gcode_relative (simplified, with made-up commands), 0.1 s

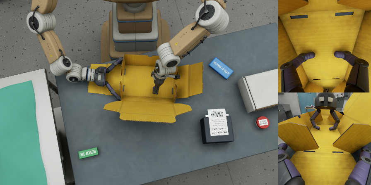R 415 -51 21, 9 97 -22, 100 -9 0, 126, tips 0 -101 127, 0 102 129. L 426 84 2, -2 -13 -99, 99 -10 0, 47, tips 0 32 130, 0 -32 130. Base. Camera 789 1 1280, -24 1 -97, 3 100 0

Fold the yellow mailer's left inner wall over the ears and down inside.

T2 G91 G1 X0.0 Y0.0 Z0.0 A0.0 B0.0 C0.0 S47.0
